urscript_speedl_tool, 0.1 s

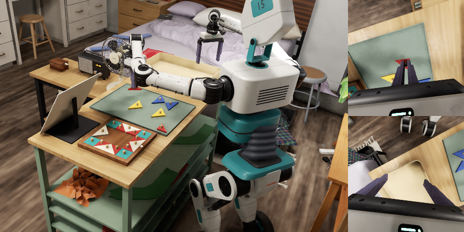R 262 726 1833, 0 100 0, -89 0 -46, 128. L -148 831 1642, -1 100 1, 57 0 82, 10. Base. Camera 1687, 4 52 85, 100 -8 0

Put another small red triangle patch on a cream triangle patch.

speedl(in_tool([0.000, 0.000, 0.000, 0.00, 0.00, 0.00]), a=5) # right
rq_move(0) # right
speedl(in_tool([-0.178, -0.217, -0.010, 0.03, 0.02, 1.01]), a=5) # left
rq_move(255) # left
set_base([0.000, 0.000, 0.00])
